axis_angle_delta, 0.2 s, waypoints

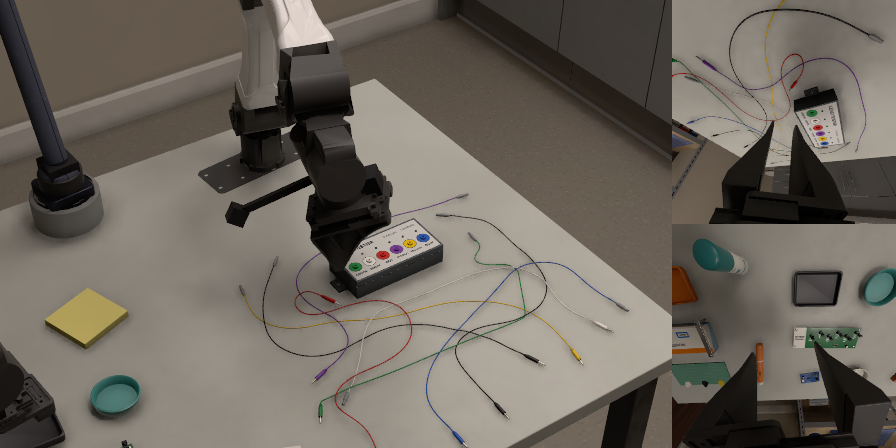R 397 -297 118, 0 -1 -100, -4 100 -1, 75. L 396 189 89, 23 26 -94, -75 66 0, 26. Camera 1255 -452 1014, -62 46 -63, 61 79 -2

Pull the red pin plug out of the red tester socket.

right position: 0.0 0.0 0.0
left position: 0.2 0.2 2.7; rotation: -0.78 0.62 -0.03 3.3; gripper: 2.5
